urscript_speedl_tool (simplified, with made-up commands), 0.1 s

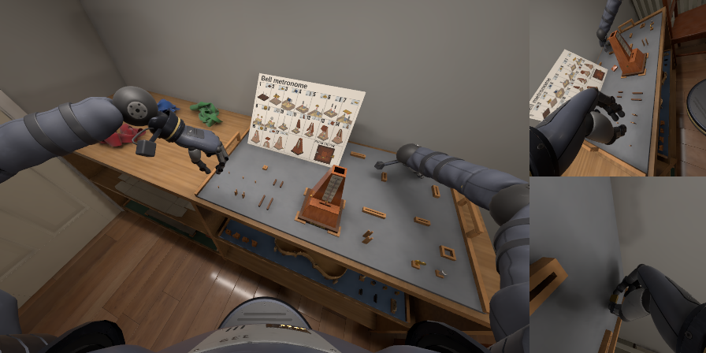R 631 562 491, 66 71 -26, 37 -1 93, 5, tips 15 31 125, 16 60 126, 7 43 74, -10 40 66, -21 39 59. L -146 383 348, 0 100 0, -97 0 -25, 13, tips 15 -33 124, 24 -60 125, 6 -61 126, -10 -40 66, -22 -39 60. Base. Head 0 50. Camera 1410, 0 77 64, 100 0 0

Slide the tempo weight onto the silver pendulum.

right: speedl(in_tool([0.000, 0.000, 0.000, 0.00, 0.00, 0.00]), a=5)
right: rq_move(255)
right: set_thumb([0.008, 0.041, -0.018])
right: set_index([0.011, -0.039, -0.019])
right: set_middle([0.001, 0.000, -0.011])
right: set_ring([0.000, 0.000, 0.000])
right: set_little([0.000, 0.000, 0.000])
left: speedl(in_tool([0.000, 0.000, 0.000, 0.00, 0.00, 0.00]), a=5)
left: rq_move(222)
left: set_thumb([0.000, 0.000, 0.000])
left: set_index([0.000, 0.000, 0.000])
left: set_middle([0.000, 0.000, 0.000])
left: set_ring([0.000, 0.000, 0.000])
left: set_little([0.000, 0.000, 0.000])
set_base([0.000, 0.000, 0.00])
set_head([0.00, 0.00])
